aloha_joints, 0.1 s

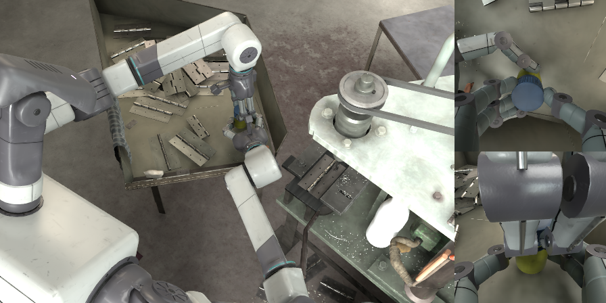R joints 61 36 -59 100 28 -19 103, 787 -34 29, 65 68 -34, 74 -67 7, 26, tips 0 -21 144, 12 21 146, -12 23 146. L joints 100 -6 -49 36 -136 98 87, 790 -31 70, -1 1 -100, 57 82 0, 26, tips 0 21 145, 12 -21 146, -12 -23 146. Torso joints 21. Camera 104 -443 1066, 46 31 -83, 53 -85 -2
[1.753, -0.103, -0.847, 0.630, -2.381, 1.711, 1.520, 0.21, 0.000, 0.021, 0.145, 0.012, -0.021, 0.146, -0.012, -0.023, 0.146, 1.060, 0.620, -1.034, 1.739, 0.494, -0.323, 1.804, 0.21, 0.000, -0.021, 0.144, 0.012, 0.021, 0.146, -0.012, 0.023, 0.146, 0.021]

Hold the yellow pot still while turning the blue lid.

[1.746, -0.107, -0.825, 0.636, -2.414, 1.718, 2.023, 0.09, 0.000, -0.005, 0.133, 0.012, 0.000, 0.138, -0.012, 0.001, 0.137, 1.056, 0.620, -1.032, 1.743, 0.490, -0.325, 1.806, 0.09, 0.000, 0.003, 0.133, 0.012, 0.001, 0.138, -0.012, -0.001, 0.137, 0.021]
